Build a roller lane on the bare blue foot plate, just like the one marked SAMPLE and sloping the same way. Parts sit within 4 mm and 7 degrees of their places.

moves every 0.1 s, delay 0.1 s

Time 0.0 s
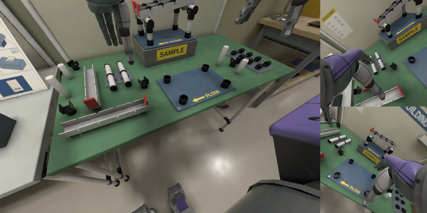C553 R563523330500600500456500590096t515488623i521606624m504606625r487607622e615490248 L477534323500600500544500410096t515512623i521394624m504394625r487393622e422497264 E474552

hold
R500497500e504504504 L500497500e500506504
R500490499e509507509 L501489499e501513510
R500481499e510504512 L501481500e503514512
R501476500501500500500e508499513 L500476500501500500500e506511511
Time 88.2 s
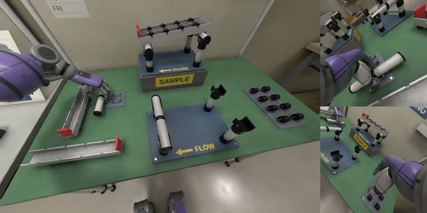C553 R613546293500600500452500588028t515517624i515576626m506543574r490540566e616504201 L429595338500600500402500483027t515475624i524434625m506432625r490459559e396542265 E489552

L539468491500500498500
L543470490500500498500t501487497r500499499
L545471489500500498500
L544472489500500497500
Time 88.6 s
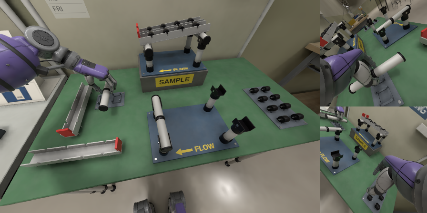C553 R613547293500600500452500588028t515517624i515576626m506543574r490540566e615505201 L444582335502600500402502483027t515475624i524434625m506432625r490458557e395537265 E489552

L545472489500500497500e505488507
L545473489500500497500e506486508
L546476488e508488509
L548482488501500498500e512492513
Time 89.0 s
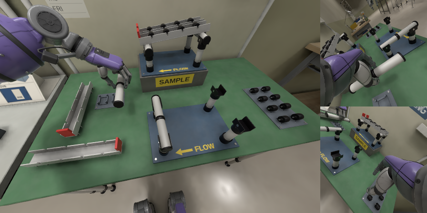C553 R613546293500600500452500588028t515517624i515576626m506543574r490540566e615504201 L464570330505600501402505482027t515475624i524434625m506432625r490458556e397532268 E489552

L551487488501500497500e514494514
L551493487500500497500e516495515
L551494487500500497500e520495517
L551496487501500497500e521496517
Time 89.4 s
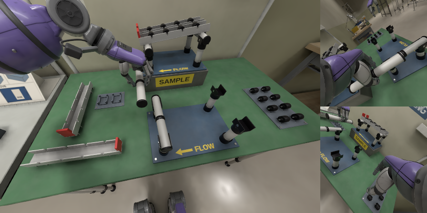C553 R613546293500600500452500588028t515517624i515576626m506543574r490540566e615504201 L486564325508600501402508482027t515475624i524434625m506432625r490458556e403528274 E489552

L552495487501500497500e524494518
L552496487500500497500e527493518
L552495487501500497500e530494518
L552495487501500497500e532493517
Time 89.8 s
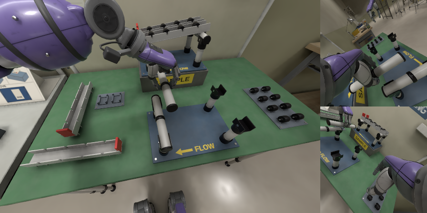C553 R613546293500600500452500588028t515517624i515576626m506543574r490540566e615504201 L508562319512599502402512482027t515475624i524434625m506432625r490458556e413526282 E489552

L552496487501500497500e534492516
L551495487501500497500e536490514
L551496487501500497500e539493513
L552496487501500497500e541493511
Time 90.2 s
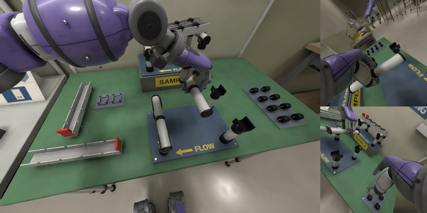C553 R613547293500600500452500588028t515517624i515576626m506543574r490540566e615504201 L531560313516599503403516483027t515475624i524434625m506432625r490458556e428522289 E489552

L550498487500500497500e540494508
L548500488501500497500
L539506491
L524512494
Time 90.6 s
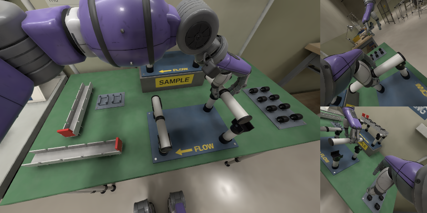C553 R613547293500600500452499588028t515517624i515576626m506543574r490540566e616505201 L553560308519598503403519483027t515475624i524434625m506432625r490458556e446520293 E489552

L510511498500500499500
L503506500
hold
hold
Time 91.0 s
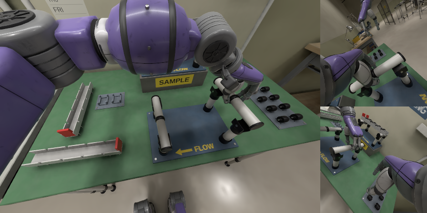C553 R613547293500600500452500588028t515517624i515576626m506543574r490540566e616505201 L560564306520598503404520483027t515475624i524434625m506432625r490458556e452523294 E489552

hold
L500502499502500500500
L500504499503499500500
L500505499503499500500
L500505499
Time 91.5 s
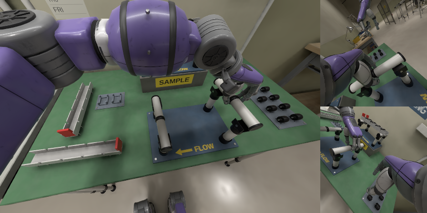C553 R613547293500600500452500588028t515517624i515576626m506543574r490540566e616505201 L560565306520598506404521483027t515475624i524434625m506432625r490458556e452522294 E489552

L500505500
L500505500
L500505500
L500505500
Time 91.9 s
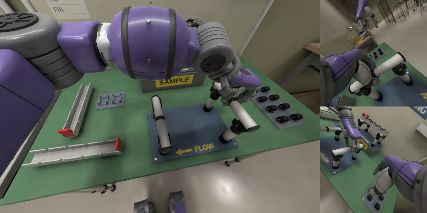C553 R613547293500600500452500588028t515517624i515576626m506543574r490540566e616505201 L560568306520598507404521483027t515475624i524434625m506432625r490458556e452523294 E489552

L500505500e500497500
L500505500e500497500
L499505500e499501500
L500505500e499502500
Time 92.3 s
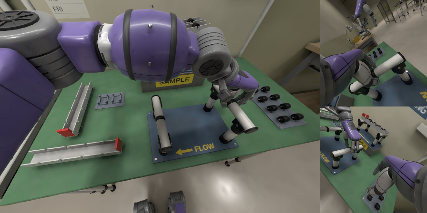C553 R613547293500600500452500588028t515517624i515576626m506543574r490540566e615505201 L560569306520598507404521483027t515475624i524434625m506432625r490458556e452523294 E489552

Le500502500
L500501500
hold
hold
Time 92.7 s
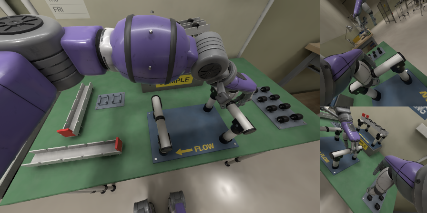C553 R613547293500600500452499588028t515517624i515576626m506543574r490540566e616505201 L560571306520598507404521483027t515475624i524434625m506432625r490458556e452524294 E489552

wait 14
Lt501492498i499504499m500505498
L500499500t500498500i500501500m500501500
Lt500501500i500499500m500499500
Lt500501500i500498500m500498500
Lt500501500i500498500m500498500
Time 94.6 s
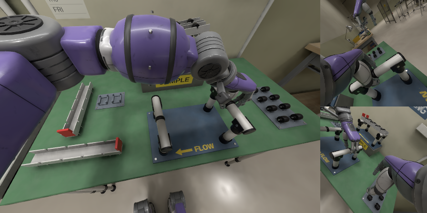C553 R613547293500600500452500588028t515517624i515576626m506543574r490540566e616505201 L560571306520598507404521483029t515476624i524433625m506431625r490458556e452524294 E489552

Lt500502500i500497500m500497500
Lt500503500i500497500m500497500
Li500496500m500497500r500501502
Lr500501505
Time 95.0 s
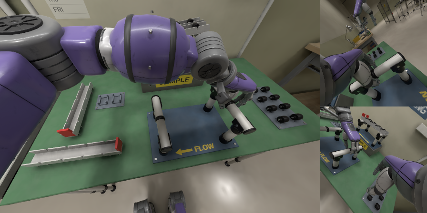C553 R613547293500600500452500588028t515517624i515576626m506543574r490540566e616505201 L560571306520598507404521483035t515478624i524430625m506428625r490458556e452524294 E489552

Lr500502506
Li499499500r500501506
Lr500501504
Lr500500503
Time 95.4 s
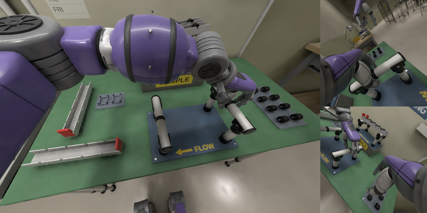C553 R613547293500600500452500588028t515517624i515576626m506543574r490540566e616505201 L560571306520598507404521483038t515480624i524427625m506426625r490460563e452524294 E489552

L500498500t500503500i500497500m500497500
L500486500t500509500i500492500m500492500
L496474501500500501500t500511500i500489500m500489500
L481473502
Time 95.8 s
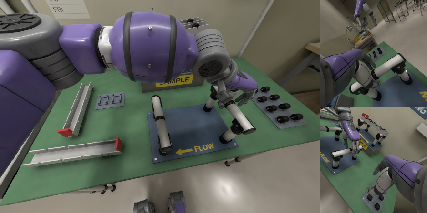C553 R613547293500600500452500588028t515517624i515576626m506543574r490540566e616505201 L560569306520598507404521483045t515483624i524423625m507423626r490460566e452523294 E489552

L464479504500500501500
L452491505499500502500
L448501505e455502491
L447507506499500502500e454505488
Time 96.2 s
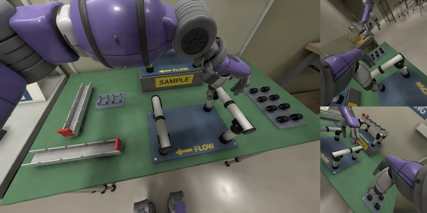C553 R613547293500600500452499588028t515517624i515576626m506543574r490540566e616505201 L546560308518598507403519483061t515491624i523415625m507415625r490460566e440519292 E489552

L447507506499500503500e455506485
L447506506499501503500
L446508506499501503500
L445508506498500503500
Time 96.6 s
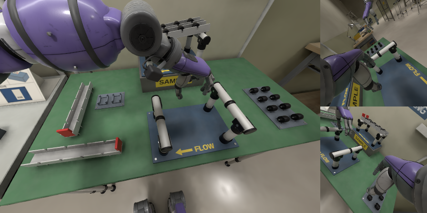C553 R613547293500600501452499588028t515517624i515576626m506543574r490540566e616505201 L523562310516599506403516483061t515491624i523415625m507415625r490460566e420521286 E489552

L447507506e465508477
L447507506499500502500e467507475
L446507506499500503500e468509473
L445507506499500503500e472508473
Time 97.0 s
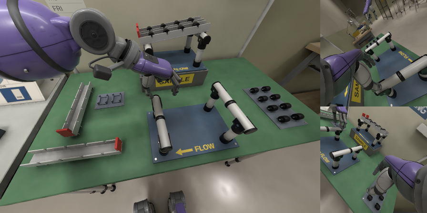C553 R613546293500600500452500588028t515517624i515576626m506543574r490540566e615505201 L500565313513599505402514482061t515491624i523415625m507415625r490460566e404525275 E489552

L446507506499500503500e476507474
L447508506499500503500e479506475
L448510506498501503500e482506477
L447512506e484507477
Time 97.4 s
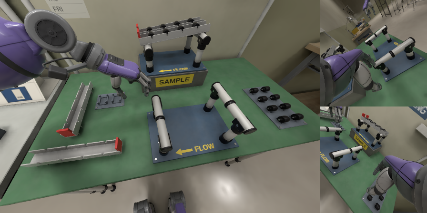C553 R613547293500600500452499588028t515517624i515576626m506543574r490540566e616505201 L476568315509599504402510482061t515491624i523415625m507415625r490460566e393529263 E489552

L448513506499500502500e486506478
L448513506499500503500e489504481
L447514506499500503500e491503484
L447512506499500503500
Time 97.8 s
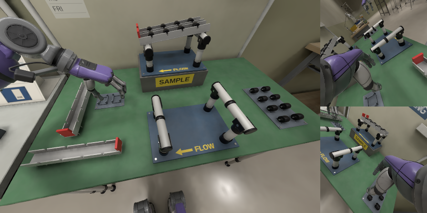C553 R613547293500600500452499588028t515517624i515576626m506543574r490540566e616505201 L453573318506600502402507483061t515491624i523415625m507415625r490460566e387532254 E489552

L448513505
L447512506499500503500
L447513506
L449514506499500503500
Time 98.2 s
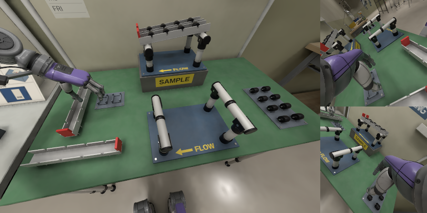C553 R613546293500600500452499588028t515517624i515576626m506543574r490540566e615504201 L430578320503600501401504483061t515491624i523415625m507415625r490460566e384534249 E489552

L455514506e501499501
L466513504e501499502
L480510503500499502500e501502502
L491506501
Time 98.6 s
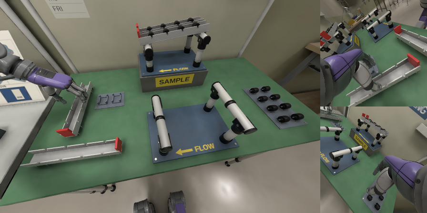C553 R613546293500600500452499588028t515517624i515576626m506543574r490540566e616505201 L411584322502600500401502483061t515491624i523415625m507415625r490460566e384534249 E489552

L498501500500500501500
hold
hold
L500506501t500496500i500503500m500503500
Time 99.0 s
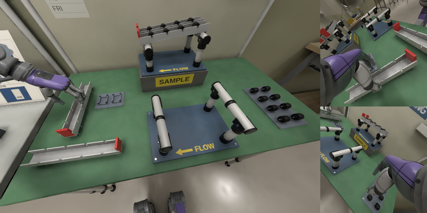C553 R613546293500600500452499588028t515517624i515576626m506543574r490540566e615504201 L409586322500600500401500483061t515491624i523415625m507415625r490460566e384535249 E489552

L500513501t500494500i500505500m500505500
L500517500t500494500i500505500m500505500
L500517500t500495500i500505500m500505500
L500515500t500496500i500505500m500505500
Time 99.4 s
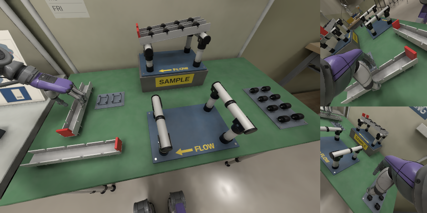C553 R613546293500600500452500588028t515517624i515576626m506543574r490540566e615504201 L409590322500600500402500483052t515486624i523419625m506419625r490460566e384537249 E489552

L500510500t500497500i500505500m500505500
Lt500497500i500505500m500505500
L500501500t500496500i501500500m500501500
Lt500501500i500499500m500499500
